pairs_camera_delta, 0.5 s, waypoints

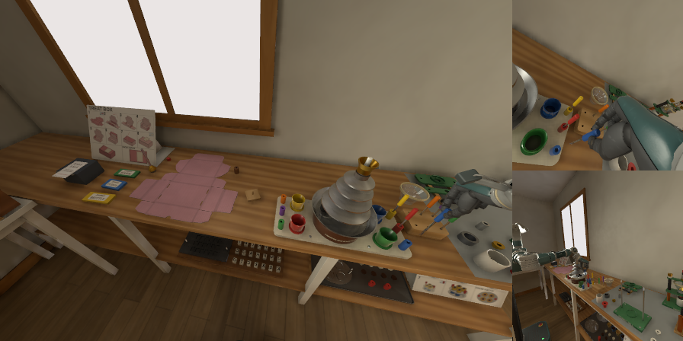R 535 113 478, 1 75 66, 44 -60 67, 2, tips 15 32 124, 16 55 126, 6 45 63, -10 42 56, -22 41 51. Base. Camera 607, 0 -75 -66

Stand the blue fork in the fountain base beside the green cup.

position x=-28 y=+20 z=-4 rotation rx=-0.1 ry=-0.3 rz=+0.5 grip=-2 thumb thumb_x=+1 thumb_y=+11 thumb_z=-3 index index_x=+2 index_y=-12 index_z=-4 middle middle_x=+0 middle_y=+0 middle_z=+0 ring ring_x=+0 ring_y=+0 ring_z=+0 little little_x=+0 little_y=+0 little_z=+0 | base forward=+0 left=+0 turn_left=+0.0
